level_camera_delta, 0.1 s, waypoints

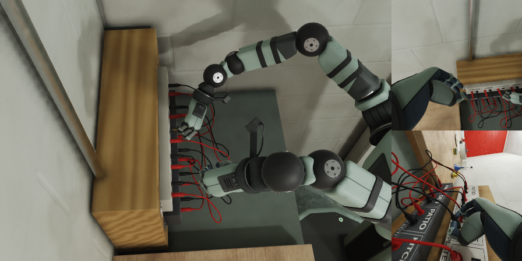R -46 1095 623, -57 81 -11, -7 -18 -98, 2, tips 14 29 90, 15 49 92, 6 38 53, -8 36 47. L 33 776 357, -8 79 60, 90 -20 39, 9, tips 13 -29 105, 18 -50 105, 3 -50 105, -10 -51 102. Base. Camera 1363, -1 87 50, 100 1 0

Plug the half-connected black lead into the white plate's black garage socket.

R500500500500500500498t501506497i501494497m500499501r500500500 L500500500500500500501t500500500i500499500m500500500r500499500 B500500500
